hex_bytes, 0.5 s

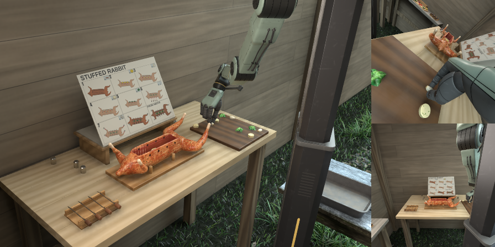R 164 801 1681, -2 100 0, -62 -2 -78, 2, tips 19 40 149, 21 69 151, 8 52 86, -13 48 76. Base. Camera 839, 2 44 90, 100 -4 0

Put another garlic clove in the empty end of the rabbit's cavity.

7FFA5963F7716DF945FFF800800800800800800800800800800800800800800800
